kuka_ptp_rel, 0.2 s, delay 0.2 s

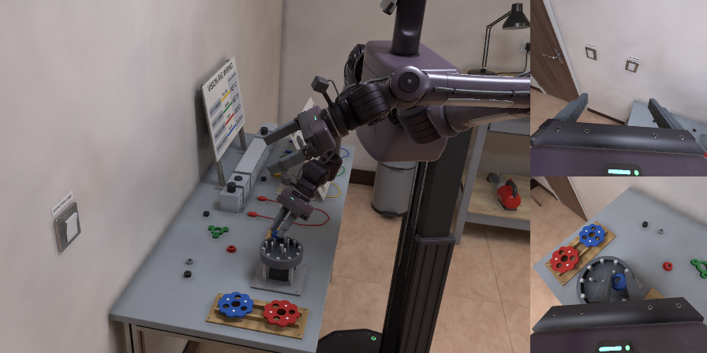R joints 8 33 -72 117 26 -59 -154, 369 13 153, 57 27 -78, 44 -90 1, 24. L joints 52 134 -37 134 -27 11 -54, 456 403 602, 86 -8 -50, -6 -100 5, 110. Torso joints 879. Base. Camera 608 1370 1069, -13 -87 -47, -99 13 3

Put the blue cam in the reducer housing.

R: PTP_REL {A1 0.39, A2 -0.82, A3 -1.02, A4 -1.00, A5 0.80, A6 -0.03, A7 -0.55}
R: GRIP(0.5)
L: PTP_REL {A1 -0.10, A2 -0.08, A3 0.05, A4 -0.06, A5 -0.01, A6 -0.04, A7 -0.01}
